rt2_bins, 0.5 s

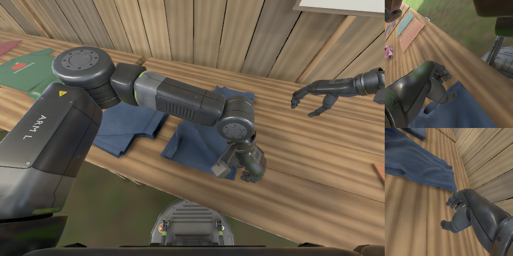R 464 -407 914, 0 0 -100, 76 65 0, 44, tips 14 18 125, 21 76 126, 4 77 125, -12 77 121, -27 78 109. L 259 -144 849, 9 15 -99, 49 86 17, 37, tips 15 -21 124, 21 -72 125, 4 -73 126, -12 -73 121, -27 -75 109. Base. Head 0 47. Camera 145 -3 1263, 56 0 -83, 0 -100 0

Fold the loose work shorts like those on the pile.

0 128 128 128 128 128 128 140 128 128 128 128 128 128 128 128 128 128 128 128 128 128 128 155 178 151 122 132 136 117 128 132 128 128 124 128 128 124 128 128 124 128 128 124 128 128 128 128 128 128
